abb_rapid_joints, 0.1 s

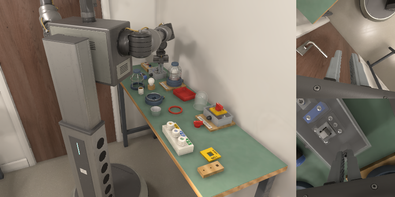R joints 86 -1 -110 41 -74 12 105, 644 -106 912, 0 0 -100, 51 -86 0, 7. L joints 155 37 -128 114 -79 47 -119, 420 311 1300, 0 0 -100, -100 5 0, 17. Torso joints 804. Base. Camera -800 -748 1585, 77 40 -50, 45 -89 -2
T_ROB_R: MoveAbsJ [86.1,-1.5,-109.8,41.3,-74.1,12.0,104.7], vmax, fine, tool0;
T_ROB_R: g_MoveTo 7.5;
T_ROB_L: MoveAbsJ [155.1,36.8,-127.7,113.7,-78.6,47.3,-118.7], vmax, fine, tool0;
T_ROB_L: g_MoveTo 17.3;
Set_torso [804.0];
Set_base [0.0,0.0,0.0];

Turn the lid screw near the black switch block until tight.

T_ROB_R: MoveAbsJ [86.0,-1.7,-109.8,41.0,-74.2,12.1,105.0], vmax, fine, tool0;
T_ROB_R: g_MoveTo 17.5;
T_ROB_L: MoveAbsJ [155.0,36.8,-127.8,113.7,-78.6,47.2,-118.8], vmax, fine, tool0;
T_ROB_L: g_MoveTo 57.3;
